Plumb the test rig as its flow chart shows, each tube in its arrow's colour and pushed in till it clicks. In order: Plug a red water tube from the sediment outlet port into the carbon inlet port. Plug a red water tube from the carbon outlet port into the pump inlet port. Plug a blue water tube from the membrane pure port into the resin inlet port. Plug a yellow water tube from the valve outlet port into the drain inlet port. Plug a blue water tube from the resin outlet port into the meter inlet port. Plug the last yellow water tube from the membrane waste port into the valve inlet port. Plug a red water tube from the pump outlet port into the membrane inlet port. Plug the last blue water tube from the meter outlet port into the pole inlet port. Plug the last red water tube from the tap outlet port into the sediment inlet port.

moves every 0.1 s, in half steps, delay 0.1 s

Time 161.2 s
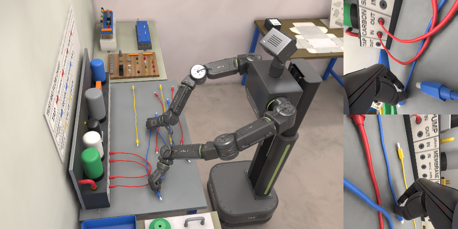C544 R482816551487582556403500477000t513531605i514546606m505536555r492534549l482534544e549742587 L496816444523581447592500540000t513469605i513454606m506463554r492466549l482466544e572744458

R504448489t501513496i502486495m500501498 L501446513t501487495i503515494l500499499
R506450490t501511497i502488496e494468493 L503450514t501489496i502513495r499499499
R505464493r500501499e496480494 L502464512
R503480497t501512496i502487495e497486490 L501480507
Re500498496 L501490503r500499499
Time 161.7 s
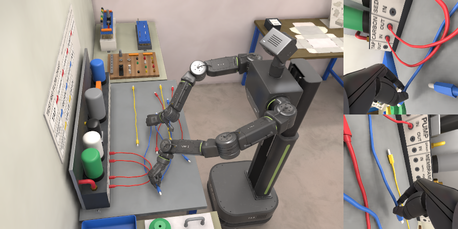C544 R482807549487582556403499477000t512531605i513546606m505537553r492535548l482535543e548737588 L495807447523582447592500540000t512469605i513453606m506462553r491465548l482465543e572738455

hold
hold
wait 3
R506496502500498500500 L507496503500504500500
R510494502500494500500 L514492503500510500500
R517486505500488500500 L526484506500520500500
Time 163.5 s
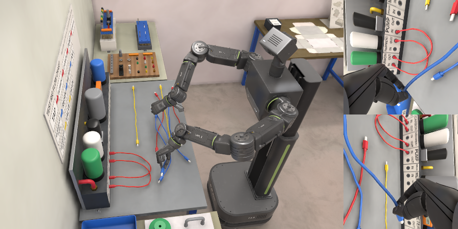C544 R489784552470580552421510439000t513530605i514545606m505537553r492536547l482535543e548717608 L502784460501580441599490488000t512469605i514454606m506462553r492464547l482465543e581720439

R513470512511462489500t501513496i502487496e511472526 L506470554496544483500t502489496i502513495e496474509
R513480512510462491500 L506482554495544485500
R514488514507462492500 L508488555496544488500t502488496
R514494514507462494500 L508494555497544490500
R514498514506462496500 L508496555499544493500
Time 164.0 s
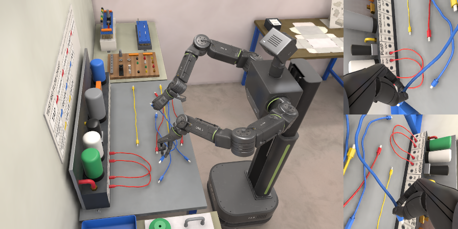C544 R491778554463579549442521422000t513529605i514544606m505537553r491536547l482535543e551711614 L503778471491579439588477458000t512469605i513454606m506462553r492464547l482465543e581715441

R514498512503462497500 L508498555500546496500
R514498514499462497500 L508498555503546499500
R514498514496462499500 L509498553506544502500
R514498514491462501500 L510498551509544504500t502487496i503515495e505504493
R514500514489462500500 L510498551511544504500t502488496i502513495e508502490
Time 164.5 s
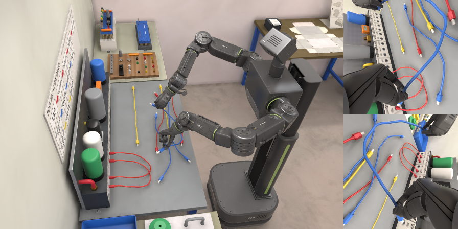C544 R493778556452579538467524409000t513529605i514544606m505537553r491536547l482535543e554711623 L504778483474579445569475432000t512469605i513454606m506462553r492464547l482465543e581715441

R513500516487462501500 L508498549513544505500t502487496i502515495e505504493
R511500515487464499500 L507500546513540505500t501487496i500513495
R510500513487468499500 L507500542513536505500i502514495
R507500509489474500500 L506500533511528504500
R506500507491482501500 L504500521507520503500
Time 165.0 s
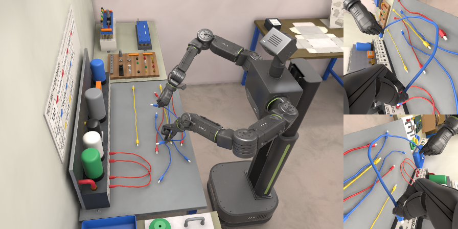C544 R495778559444581517493516402000t513529605i514544606m505537553r491536547l482535543e558712632 L504778494457582463545484412000t512471605i514455606m506462553r492464547l482465543e583716439

L504500512
L502500505502506501500
hold
hold
hold
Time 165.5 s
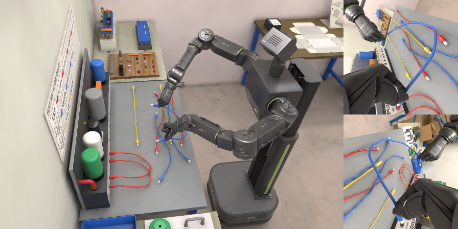C544 R495778559443582509500512401000t513529605i514544606m505537553r491536547l482535543e559714635 L504778497452583470537487408000t512471605i514455606m506462553r492464547l482465543e583717438

hold
hold
R504498500
hold
R504498500
R504500500
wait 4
B503495500
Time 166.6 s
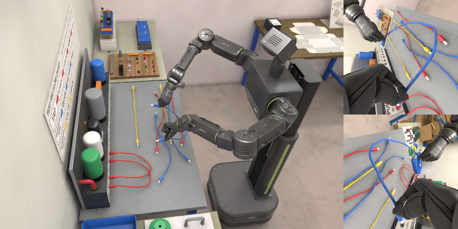C544 R496778559443582510500512401000t513529605i514544606m505537553r491536547l482535543e559714635 L504778497452583470537487408000t512471605i514455606m506462553r492464547l482465543e583717438

B509487500
B515477500
B521468500
R497502507 B526460500
B531455500
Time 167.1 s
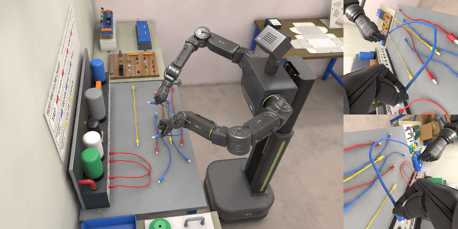C544 R489778567443582510500512401000t513529605i514544606m505537553r491536547l482535543e552714643 L497778505452583470537488408000t512471605i514455606m506462553r492464547l482465543e575717447

B533450500
B535447500
B536446501
B536446501
B534448500
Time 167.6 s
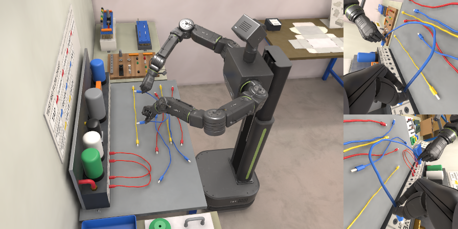C544 R466778592443582509500512401000t513529605i514544606m505537553r491536547l482535543e530714668 L475778530452583470537487408000t512471605i514455606m506462553r492464547l482465543e554717471

B532452500
B528458500
B524464500
B518472500
B513481500
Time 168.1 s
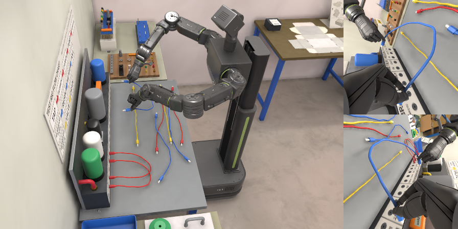C544 R446778615443582509500512401000t513529605i514544606m505537553r491536547l482535543e510714690 L455778553453583469537487408000t512471605i514455606m506462553r492464547l482465543e534717493

B506491500
hold
hold
hold
hold
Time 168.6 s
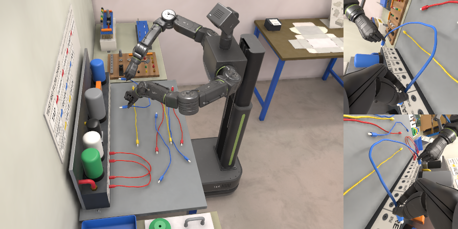C544 R442778618443582509501512401000t513529605i514544606m505537553r491536547l482535543e506714695 L451778556452583470537487408000t512471605i514455606m506462553r492464547l482465543e530717498

L499500504
hold
hold
hold
hold
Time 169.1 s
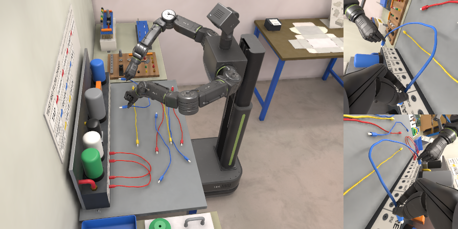C544 R442778619443582509501512401000t513529605i514544606m505537553r491536547l482535543e506714694 L451778557453583470537487408000t512471605i514455606m506462553r492464547l482465543e530717498

hold
R502500501 L502500501
R498510499500498500500 L497510501500502500500
R492522499500494500500 L494522500500504500500
R484546498501488498500 L483546500500508500500
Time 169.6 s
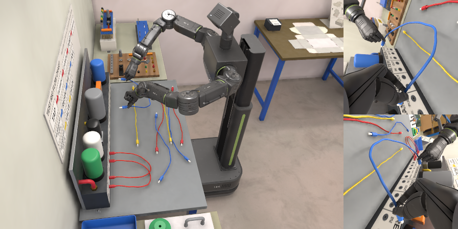C544 R442779618443582509501512401000t513529605i514544606m505537553r491536547l482535543e506714694 L451779557452583470536487408000t512471605i514455606m506462553r492464547l482465543e529717498

R475566498503484499500 L475568498499512497500
R467582497503480499500 L467584497499514497500
R465590497503478499500 L464590498499516497500
R465584497503480499500t501517494i502486494 L464584498500514500500t502484495i502514495
R467572497503482499500t502519493i503483493 L467572497500512500500t502482494i503516494
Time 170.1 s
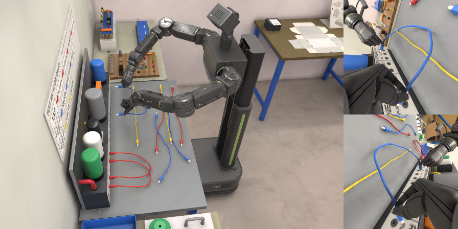C544 R435795618444583503514513402000t513529605i514544606m505537553r491536547l482535543e502724690 L444794556452583474527486405000t512471605i514455606m506462553r492464547l482465543e525725502

R469548496t502521492i504482492 L469548496500508500500t503480493i504518492
R474528496500492500500t502523491i504480491 L474528496t503478492i504520491
R480510496t502524490i504477489 L482512497t503480493i504519492e487516521
R487502499t501518494i503483493 L487504499t502487496i502513495e491508516
Rt501513496i502487495
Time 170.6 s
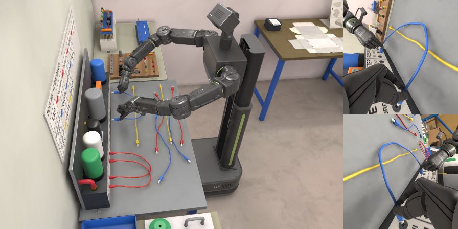C544 R429803617445583500521514403000t513531605i514545606m505537553r491536547l482535543e500736684 L438803556451584476523486404000t512469605i513454606m506462553r492464547l482465543e521733508

hold
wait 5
R503496499
hold
hold
R502498501
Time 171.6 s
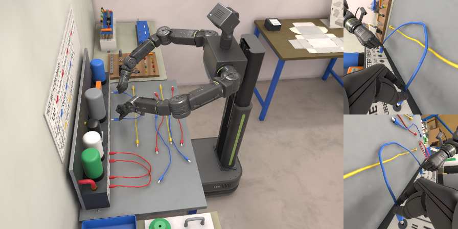C544 R428803617444583499522514403000t512531605i513546606m505537553r491536547l482535543e500737683 L437803556451584476523486404000t511469605i513453606m506462553r492464547l482465543e521733509

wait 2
R500498500500498500500 L499498497499502502500
R496500499500496500500 L495498496499504502500
R492500499 L493498495
R490500498 L493498497
R490498498 L490498498
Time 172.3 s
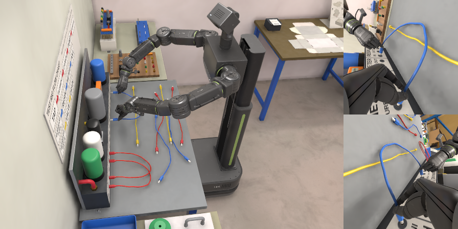C544 R427803617444583499523514404000t512531605i513546606m505537553r491536547l482535543e499738682 L436803555450583477522486403000t511469605i513453606m506462553r492464547l482465543e521734509

R490498498 L490498498
L494498500
R496498499
R498498499t502514495i503485494 Lt502487496i503515495
Rt501516494i503483493 Lt502484494i503517493
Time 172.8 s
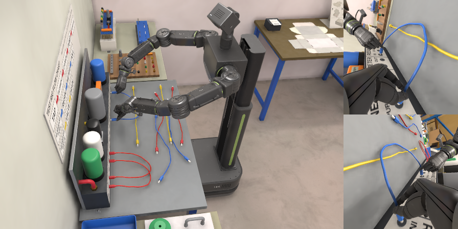C544 R425803616445583498523514404000t512531605i513546606m505537553r491536547l482535543e499739680 L434803555450583477521486403000t512469605i513453606m506462553r492464547l482465543e520735511

Rt502518493i504481492 Lt503482493i504520492
Rt500516494i501483493 Lt501484494i501517493
Rt501518493i502481492 Lt501487496i500514495
Rt502520492i504479491 Lt502485495i503516494
Rt503523490i505476489 Lt503482493i504519492
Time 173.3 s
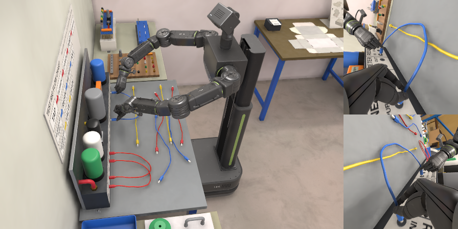C544 R425803616444583499523514404000t512531605i513546606m505537553r491536547l482535543e499739680 L434803555450583477521486403000t512469605i514454606m506462553r492464547l482465543e520735511

R491498501t503524490i505475488 L493500497t502483494i501517493
R483498500 L487500495t500487496i498513495
R480500501 L481502494t503485495i503516494
R481502499 L483504495t503483494i503518493
R481502499 L481502494t503481493i504520492
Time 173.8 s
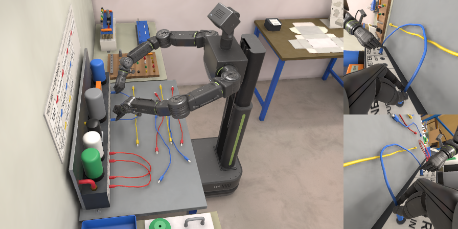C544 R423803616445583498523514404000t513531605i514546606m505537553r491536547l482535543e498740678 L432803555450583477521486403000t511469605i514454606m506462553r492464547l482465543e520737512

R477504499 L478504491t503478491i504521490
R477506499 L476504490t503476490i504523489
R477504504 L477504487t503475489i504524488
R474504507 L478504485t503476490
R473506508 L477504482
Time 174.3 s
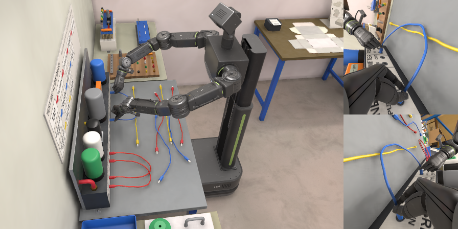C544 R422803616445583498524514404000t514532605i514547606m505537553r491536547l482535543e498741674 L431803554450584477521486403000t512469605i514454606m506462553r492464547l482465543e519739515

hold
hold
R488506502 L489504491
R498504499e501486513 L497502497
R505502498 L506500502
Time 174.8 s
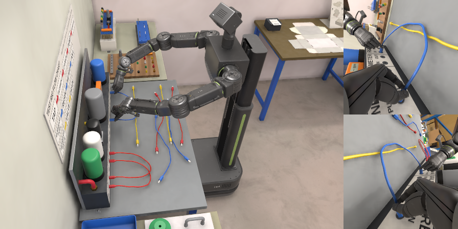C544 R421803617445583498524514404000t517535604i514550607m505537553r491536547l482535543e498742673 L430803554450584477521486403000t515467605i515452607m506462553r492464547l482465543e519740515

R513500494 L513498505
R514498497 Le501482492
L509498504
R510498497 L508496501t502481492i504524490
Lt501487495i502518493
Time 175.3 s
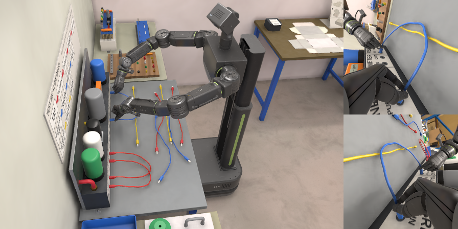C544 R422803617444583499523514404000t515534605i513548607m505537553r491536547l482535543e498739677 L431803554450583477521486403000t513467605i514453607m506462553r492464547l482465543e519736512

Lt501489496i502515494r500499500
Lt501486495i501517493
Lt501484494i498517493
Lt502487496i500516494
Lt502485494i498517493
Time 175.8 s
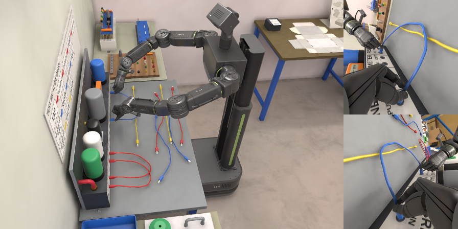C544 R422803616444583499523514404000t515533605i513548607m505537553r491536547l482535543e498739678 L431803554449583477521486403000t512467605i519455606m506462553r492464547l482465543e519736512

Lt504482493i502519492
Lt505479492i504521491
R504498500500500500500 Li503522490
Lt505478491
hold
hold
R504498500
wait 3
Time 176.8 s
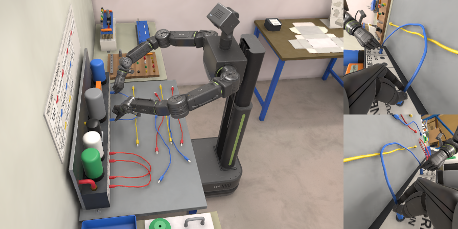C544 R422803616444583499523514404000t515533605i513548607m505537553r491536547l482535543e498739677 L432803554450583477521486403000t510468605i515456606m506462553r492464547l482465543e519736512

hold
Rt500516493i504478491m500500501r500500501l500500501 Lt504483494i502516493m500500501r500501501l500501501
Rt499503497i502493497m500498503r501498503l501498502 Lt503496498i500502498m500501505r500502503
Rt498492500i500505499m500499506r500499505l501499504 Lt502507500i498490500m500501509r500503506l501503505
Rt498490500i499510500r500498507l501498506 Lt502510500i498486500r500502506l501502506
Rt498490500i499510498 Lt503511500i498489499
Ri499506499m500500502r500499504 Lt501506500i499494499r500499503
Rt500498500i500501499m500500502 Lt500502500i499500500r500500502
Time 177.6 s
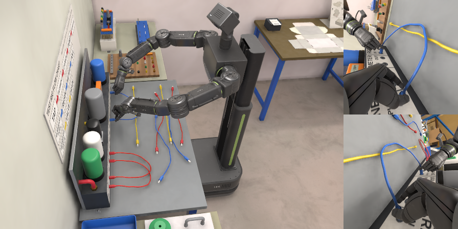C544 R422803616444583499523514404009t513524605i513555606m505536558r491534554l482533549e498739677 L432803554449583477521486403010t512476605i513444606m506463562r492467554l482468549e519736512

Rl500500501 Lt500499500i500501500
R504496500m500500502 L504496501
R511490500m500500502 L508492501t500499500
R516480502501502498500 L514480502
R522468505503504499500 L522468500499498502500
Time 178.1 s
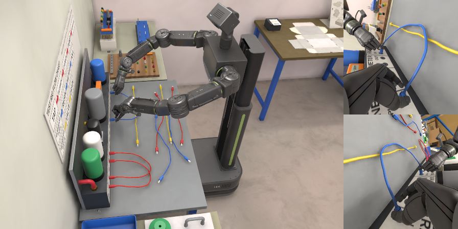C544 R423802616444583499523514404012t513522605i513557605m505536561r491534555l482532550e498738678 L432802554450583477521486403012t513477605i513444605m506463562r492467555l482468550e520735512

R527460507504510501500 L527460498497492501500
R530458510506518502500 L532458491496482500500
R532466513507528503500 L534466486492474499500
R530476516509538504500 L535476482490466498500e504442495
R530486516510542502500 L535486477488462497500
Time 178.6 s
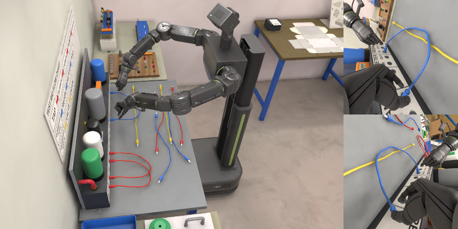C544 R428795619444582509511518402011t513522605i513557605m505536562r491534555l482532550e499729684 L437795553452582469531483407012t513477605i513444605m506463562r492467555l482468550e521726507

R529492518510546502500e500456496 L533492477488458497500
R527496518508546501500e501476498 L532496474490458498500
R527498519508548501500 L532498474492458499500
R525498519506548502500 L532498474494458498500
R527498519504550501500 L533498472496456500500
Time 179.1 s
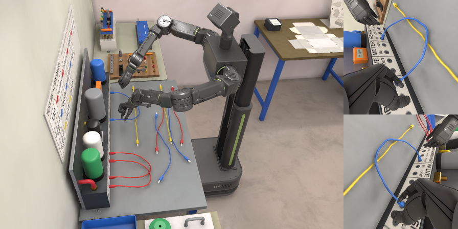C544 R433794623450580532479525406011t513522605i513557605m505536562r491534555l482532550e500719684 L444794547466580450557476421012t513477605i513444605m506463562r492467555l482468550e523720506

R527498519501548503500 L533498472499456502500
R526498521499548504500 L533498472500456504500
R526498521493548506500 L533498472503458508500e509500489
R523498522490548509500 L533498472504458510500
R523500522487546510500 L533502472507460514500
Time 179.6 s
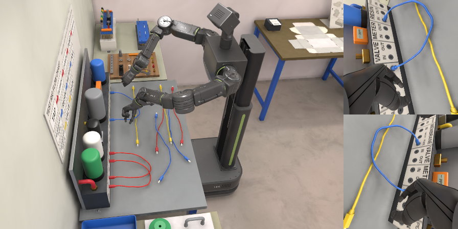C544 R439794628462579547446523419011t513522605i513557605m505536562r491534555l482532550e500720686 L451794540481579442579478443012t513477605i513444605m506463562r492467555l482468550e524721504

R526506521487544512500e503514508 L533506472507460514500
R526512521487544512500e501522507 L533512472509460516500
R526520521488544514500e499526502 L531520471509460516500
R524526520488544514500e497526497 L533526472506460517500
R525532523490544513500e496524490 L533532472505460515500e504526495
